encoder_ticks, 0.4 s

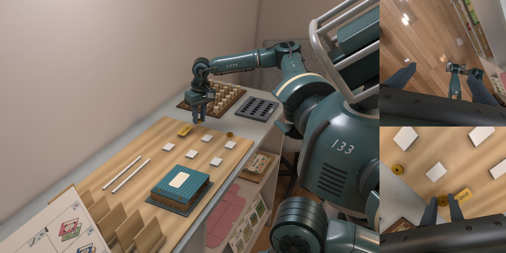R joints 78 116 -92 94 -86 76 -131, 202 -645 79, 1 -1 -100, 95 32 0, 24. L joints 139 67 -123 109 -69 97 -142, 393 339 265, 0 0 -100, 0 -100 0, 110. Torso joints 356. Base. Camera 633 662 827, -25 -83 -49, -96 28 2
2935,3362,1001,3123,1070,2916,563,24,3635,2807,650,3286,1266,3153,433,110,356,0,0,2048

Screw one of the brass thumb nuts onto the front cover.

2938,3293,1056,3284,1035,2968,517,0,3635,2807,651,3285,1267,3154,432,110,355,0,0,2048
